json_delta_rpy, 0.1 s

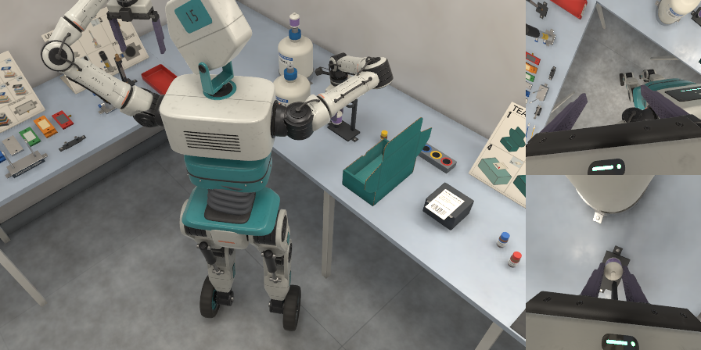R 501 -326 73, 0 0 -100, 91 -42 0, 40. L 222 299 547, 0 0 -100, 0 -100 0, 128. Base. Camera -1013 -419 1413, 64 19 -75, 19 -98 -8

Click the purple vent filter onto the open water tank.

{"right": {"position": {"x": 0.0, "y": 0.0, "z": 6.0}, "grip": 0.24}}
